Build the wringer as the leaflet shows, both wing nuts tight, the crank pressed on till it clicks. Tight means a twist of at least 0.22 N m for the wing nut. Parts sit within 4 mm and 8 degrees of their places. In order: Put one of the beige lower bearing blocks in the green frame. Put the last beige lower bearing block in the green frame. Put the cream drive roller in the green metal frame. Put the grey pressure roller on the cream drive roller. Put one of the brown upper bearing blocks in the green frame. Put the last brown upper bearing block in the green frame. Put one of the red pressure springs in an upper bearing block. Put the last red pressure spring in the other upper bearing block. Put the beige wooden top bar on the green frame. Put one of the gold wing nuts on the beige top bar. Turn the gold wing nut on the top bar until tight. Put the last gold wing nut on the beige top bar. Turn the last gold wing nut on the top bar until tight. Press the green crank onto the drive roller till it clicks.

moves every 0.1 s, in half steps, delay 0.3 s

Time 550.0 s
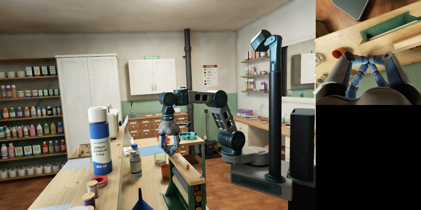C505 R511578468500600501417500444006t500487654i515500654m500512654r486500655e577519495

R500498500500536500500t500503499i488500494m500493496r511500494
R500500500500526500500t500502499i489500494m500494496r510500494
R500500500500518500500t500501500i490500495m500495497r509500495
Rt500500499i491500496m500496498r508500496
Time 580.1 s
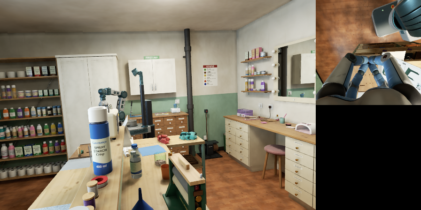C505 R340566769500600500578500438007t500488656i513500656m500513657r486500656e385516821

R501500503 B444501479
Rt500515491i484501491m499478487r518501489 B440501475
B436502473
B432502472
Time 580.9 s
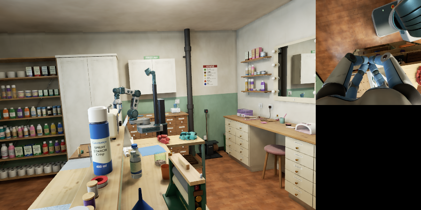C505 R376567797500600500569500427007t500488656i513500656m500513656r486500656e426516842

B434502474
B437502475
R498500499 B441501477
B446501479
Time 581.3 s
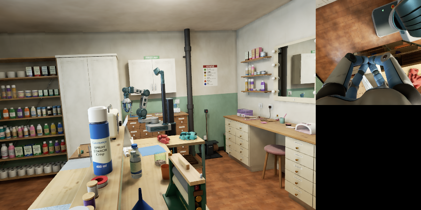C505 R401566812500600500562500422007t500488656i513500656m500513656r486500656e455516853

B453501481
B460501483
B467501487
R499500497t500516491i484501491m499478487r518501490 B474500491
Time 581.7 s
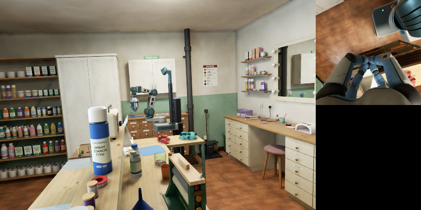C505 R423566823500600500556500417007t500488656i513500656m500513656r486500656e480516860

B482500495
B491500497
hold
Ri484501492m499478487r518501490
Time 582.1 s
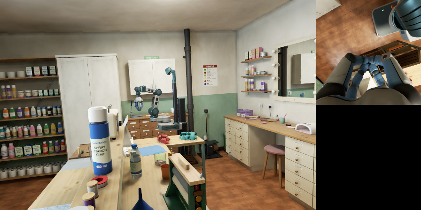C505 R435566828500600500553500415007t500488656i513500656m500513656r486500656e495516863

Ri484501492m499478487r518501490
Ri484501492m499478487r518501490
Ri484501491m499478487r518501490
Ri484501491m499478487r518501490
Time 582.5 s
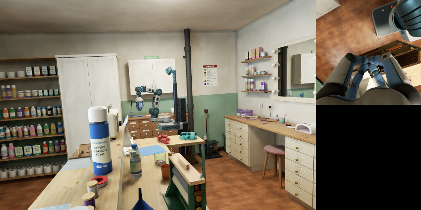C505 R435566828500600500553500415007t500488656i513500656m500513657r486500657e497516863

Ri484501491m499478487r518501490
Ri484501491m499478487r518501490
Ri484501491m499478487r518501490
Ri484501491m499478487r518501490
Ri484502491m499478487r518501490
Ri484502491m499478487r518502490 B498500498
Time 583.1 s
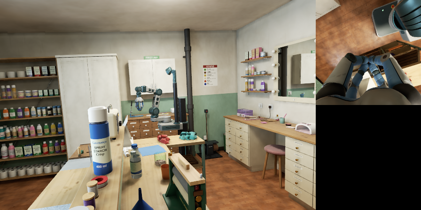C505 R435566828500600500553500415007t500488656i513500656m500513657r486500657e497516863

Ri484502491m499478487r518502490 B495500495
Ri484502491m499478487r518502490 B491500492
Ri484502491m499478487r518502490 B488500489
Ri484502491m499478487r518502490 B485500486
Ri484502491m499478487r518502490 B481500483
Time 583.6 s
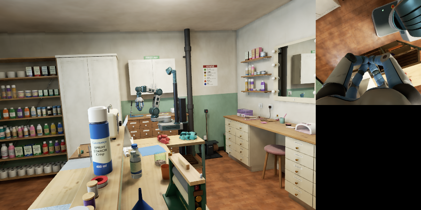C505 R436566829500600500552500415007t500488656i513500656m500513657r486500657e498516864

Ri484502491m499478487r518502490 B477500480
Ri484502491m499478487r518502490 B474501476
Ri484502491m499478487r518502490 B472501473
R499500502i484502491m499478487r518502490 B469501472
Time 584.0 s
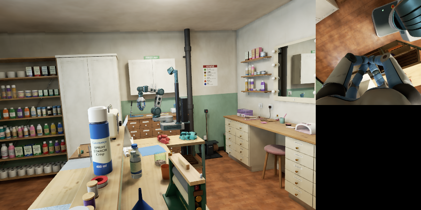C505 R442567834500600500548500412007t500488656i513500656m500513657r486500657e504516866

Ri484502491m498478487r518502490 B465501470
Ri484502491m498478486r518502490 B462501466
Ri484502491m498478486r518502490 B459501462
Ri484502491m498478486r518502490 B456502459
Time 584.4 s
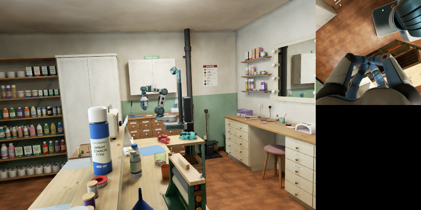C505 R452567843500600500541500409007t500488656i513500656m500513657r486500657e516516869

Ri484502491m498478486r518502490 B453502457
Ri484502491m498478486r518502490 B451502456
Ri484502491m498478486r518502490 B448502454
Ri484502491m498478486r517502490 B446503450
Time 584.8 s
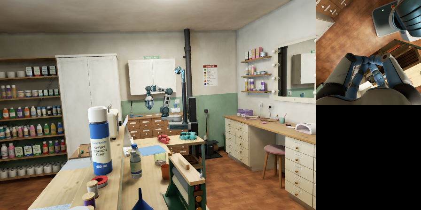C505 R468567853500600500529500404007t500488656i513500656m500513657r486500657e534516871

Ri484502491m498478486r517502490 B443503448
Ri484502491m498478486r517502490 B441503447
Ri484502491m498478486r517502490 B439503446
Ri484502491m498478486r517502490 B437503443
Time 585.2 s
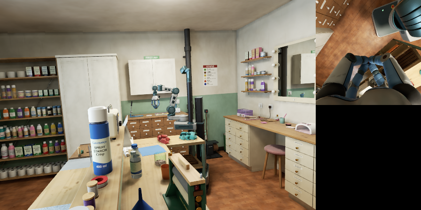C505 R490566863500600500515500401007t500488656i513500656m500513657r486500657e557516871

R499500502i484502491m498478486r517502490 B435504441
Ri484502491m498478486r517502490 B433504439
Ri484502491m498478486r517502490 B432504439
Rt499516490i484502491m498478486r517502490 B430504438
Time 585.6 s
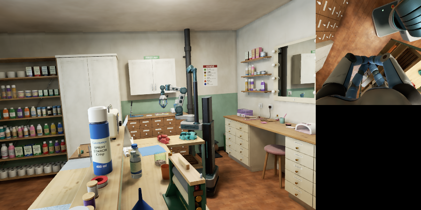C505 R517567871500600500498500400007t500488656i513500656m500513657r486500657e584516867

Ri484502491m498478486r517502490 B429505435
Ri484502491m498478486r517502490 B428505434
Ri484502491m498478486r517502490 B427505435
Ri484502491m498478486r517502490 B426505435
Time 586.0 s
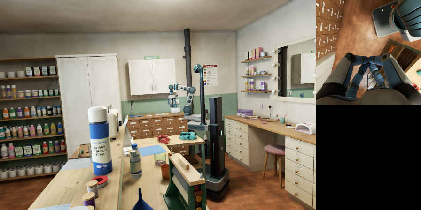C505 R548567874500600500479500402007t500488656i513500656m500513657r486500657e613515858

R501498498i484502491m498478486r517502490 B425505433
Ri484502491m498478486r517502490 B425505432
Ri484502491m498478486r517502490 B424505432
R500500500i484502491m498478486r517502490 B424505432
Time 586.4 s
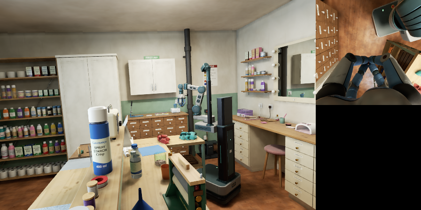C505 R581567870500600500459500409006t500488656i513500656m500513657r486500657e641515842

Ri484502491m498478486r517502490 B424506431
Ri484502491m498478486r517502490 B424506431
Ri484503491m498477486r517503490 B424506433
Ri484503491m498477486r517503490 B425505435
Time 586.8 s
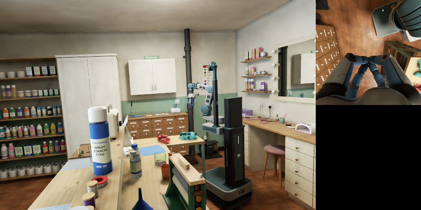C505 R614566860500600500441500419006t500488656i513500656m500513657r486500657e666516819

Ri484503491m498477486r517503491 B426505435
Ri484503491m498477486r517503491 B426505435
Ri484503491m498477486r517503490 B426505435
Ri484503491m498477486r517503490 B428505437
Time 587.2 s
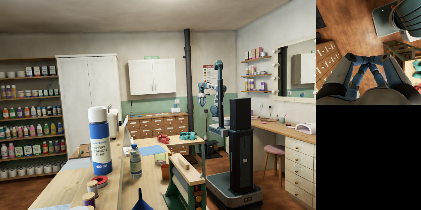C505 R644566842500600500425500434006t500488656i513500656m500513657r486500657e686516791

Ri485503491m498477486r517503490 B429505438
Ri485503491m498477486r517503490 B430505439
Rt499516491i485503491m498477486r517503490 B432504442
Rt499516491i485503491m498477486r517503490 B433504444
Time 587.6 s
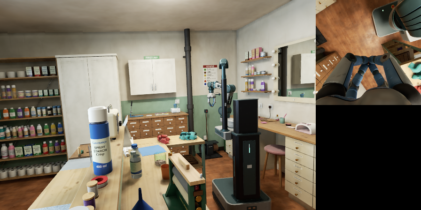C505 R669566820500600500413500451006t500488656i513500656m500513657r486500657e700516761

Ri485503491m498477485r517503490 B435504445
Ri485503491m498477485r517503490 B437504445
Ri485503491m498477485r517503490 B439503449
Ri485503491m498478486r517503490 B441503451
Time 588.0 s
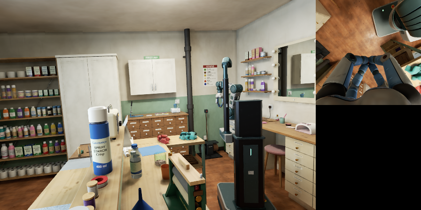C505 R687566795500600500405500468006t500488656i513500656m500513657r486500657e706516731

R498500499i485503491m498478486r517503490 B443502452
Ri485503492m498478486r517503490 B445502453
Ri485503492m498478486r517503490 B447502455
Ri485503492m498478486r517503490 B450502457
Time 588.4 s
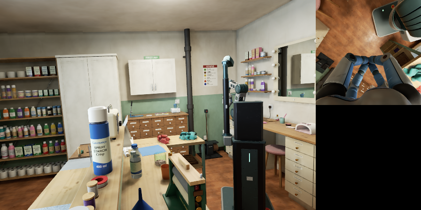C505 R699566770500600500401500485006t500488656i513500656m500513657r486500657e707516703

Rt499516490i485503491m498477485r517503490 B453502460
R499500502t499516490i485503491m498477485r517503490 B456501462
Ri485503491m498477485r517503490 B459501464
Rt499516491i485503492m498478486r517503490 B461501466
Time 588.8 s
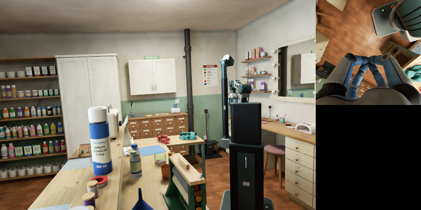C505 R705566747500600500400500499006t500488656i513500656m500513657r486500657e703516679

Rt499516491i485503492m498478486r517503490 B464501468
Rt499516491i485503492m498477486r517503490 B467501472
Ri485503492m498477486r517503490 B470500475
Rt499516490i485503491m498477485r517503490 B474500478
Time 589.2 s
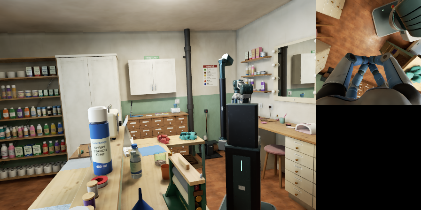C505 R708566729500600500401500510006t500488656i513500656m500513657r486500657e698516661

Rt499516490i485503491m498477485r517503490 B477500479
R499500502i485503492m498477486r517503490 B480500481
Rt499516491i485503492m498477486r517503490 B483500484
Rt499516491i485503492m498477486r517503490 B487500487
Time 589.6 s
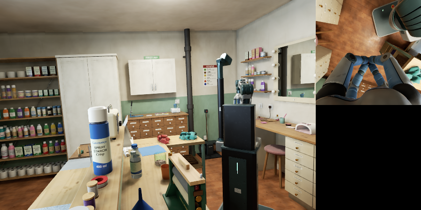C505 R708566716500600500402500518006t500488656i513500656m500513657r486500657e693516648

Rt499516491i485503492m498477486r517503490 B490500489
Ri485503492m498477486r517503490 B494500492
Rt499516490i485503492m498477485r517503490
Rt499516490i485503492m498477485r517503490
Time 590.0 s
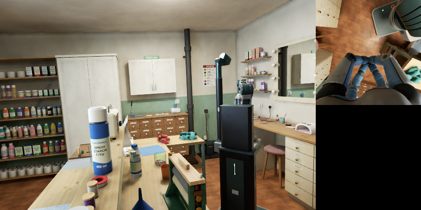C505 R708566709500600500402500522006t500488656i513500656m500513657r486500657e690516641

Ri485503492m498477485r517503490
Rt499516491i485503492m498477485r517503490
Rt499516491i485503492m498477485r517503490
Rt499516491i485503492m498477486r517503490
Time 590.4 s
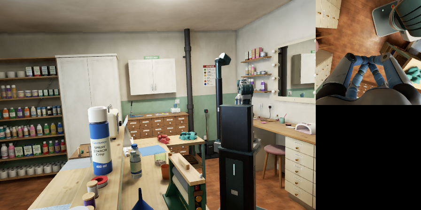C505 R708566708500600500403500523006t500488656i513500656m500513657r486500657e689516640

Ri485503492m498477485r517503490
Rt499516490i485503492m498477485r517503490
Rt499516490i485503492m498477485r517503490
Rt499516490i485503492m498477485r517503490
Rt499516491i485503492m498477486r517503490
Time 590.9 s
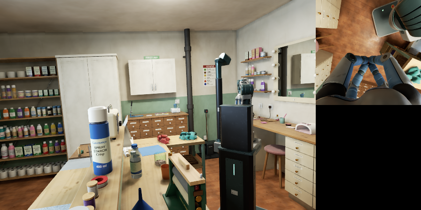C505 R708566708500600500403500523006t500488656i513500656m500513656r486500657e689516640

Rt499516491i485503492m498477486r517503490
Rt499516491i485503492m498477486r517503490 B496500505
Ri485503492m498477485r517503490 B490500512
Rt499516490i485503492m498477485r517503490 B485500520
Rt499516490i485503492m498477485r517503490 B479499528
Rt499516490i485503492m498477485r517503490 B473499536
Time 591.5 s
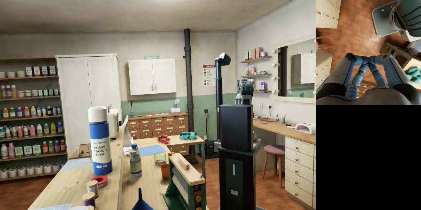C505 R707567708500600500403500522006t500488656i513500656m500513657r486500657e689516640

R496498499t499516491i485503492m498477485r517503490 B468499542
Rt499516491i486503492m497477485r517503490 B463498547
Rt499516491i486503492m497477485r517503490 B458498554
Ri486503492m497477485r517503490 B453497559
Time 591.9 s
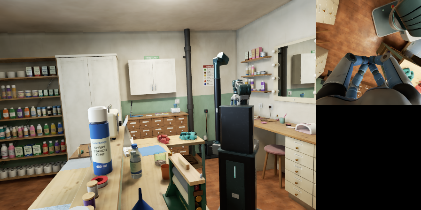C505 R692567703500600500401500514006t500488656i513500656m500513656r486500657e681515634

Rt499516490i486503492m497477485r517503490 B449497564
Rt499516490i486503492m497477485r517503490 B445496568
Rt499516490i486503492m497477485r517503490 B442496571
R499500497i486503492m497477485r517503490 B440495575
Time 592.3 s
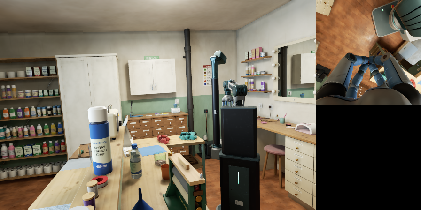C505 R665566691500600500400500497006t500488656i513500656m500513656r486500657e666515622

Ri486503492m497477485r517503490 B437495577
Ri486503492m497477485r517503490 B435495579
Rt499516491i486503492m497477485r517503490 B434495580
Rt499516491i486503492m497477485r517503490 B433494583
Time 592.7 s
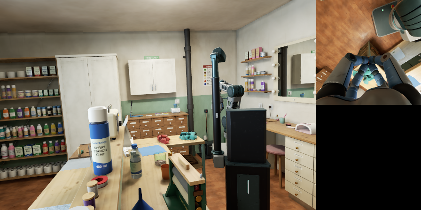C505 R632567667500600500403500475006t500488656i513500656m500513656r486500657e650515601

Ri486503492m497477485r517503490 B432494583
Ri486503492m497477485r517503490 B432494581
Ri486503492m497477485r517503490 B434495579
Ri486503492m497477485r517503490 B435495578
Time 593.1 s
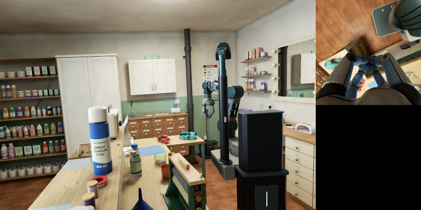C505 R602567633500600500413500451006t500488656i513500656m500513656r486500657e636516574

Rt499516490i486503492m497477485r517503490 B437495577
Rt499516490i486503492m497477485r517503490 B439495576
Ri486503492m497477485r517503490 B441495571
Rt499516491i486503492m497477485r517503490 B444496567
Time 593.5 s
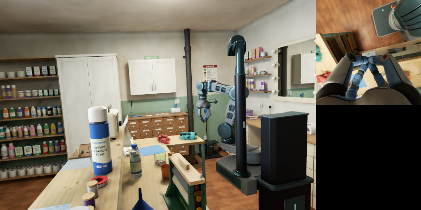C505 R583567592500600500427500432006t500488656i513500656m500513656r486500657e630516543

Rt499516491i486503492m497477485r517503490 B449496562
Rt499516491i486503492m497477485r517503490 B453496558
Ri486503492m497477485r517503490 B457497552
Rt499516490i486503492m497477485r517503490 B461497544
